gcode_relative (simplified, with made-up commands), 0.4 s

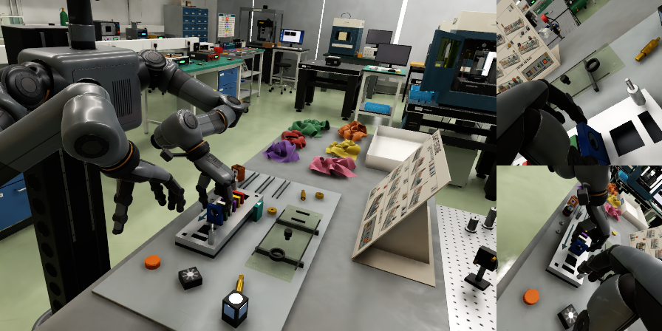R 485 -264 185, -1 -1 -100, 11 99 -1, 96, tips 17 -13 122, 29 106 123, 6 107 125, -18 107 121. L 501 -20 87, 0 2 -100, -98 -19 0, 24, tips 17 -17 123, 26 -71 124, 6 -45 64, -14 -43 57. Base. Camera 888 -692 545, -38 83 -40, 89 44 7

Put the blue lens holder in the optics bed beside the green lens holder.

T2 G91 G1 X-0.3 Y-0.4 Z-5.3 A0.0 B0.0 C0.2 S9.3
